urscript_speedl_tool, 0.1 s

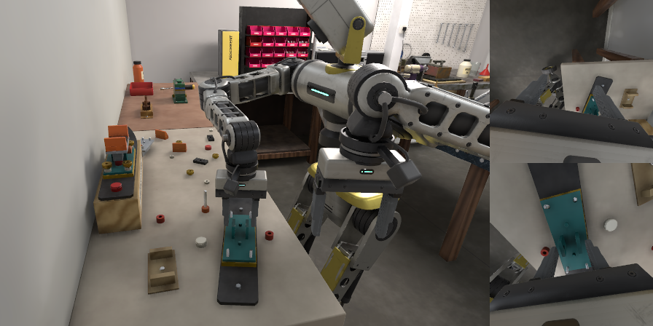R 4 448 644, 0 100 0, -100 0 0, 52. L 169 297 416, 0 100 0, -100 0 1, 88. Base. Camera 514, 1 42 91, 100 -3 0

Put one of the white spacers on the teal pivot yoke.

speedl(in_tool([-0.159, 0.084, -0.168, 0.00, 0.00, 0.00]), a=5) # right
rq_move(134) # right
speedl(in_tool([0.000, 0.000, 0.000, 0.00, 0.00, 0.00]), a=5) # left
rq_move(51) # left
set_base([0.000, 0.000, 0.00])
